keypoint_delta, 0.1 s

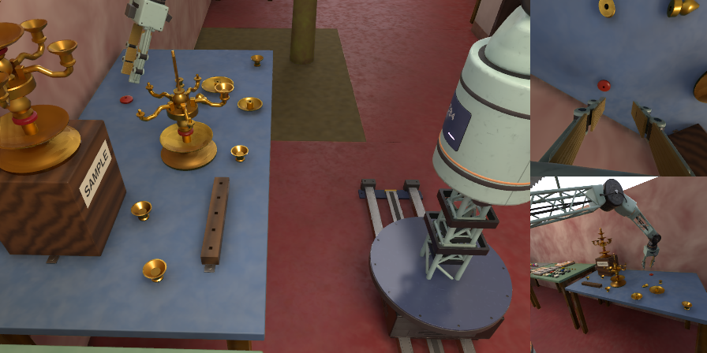R -448 650 1247, -38 88 -28, 54 -3 -84, 66. Base. Camera 784, 0 67 74, 100 0 0

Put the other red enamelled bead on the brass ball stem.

R471533518490493511482499505
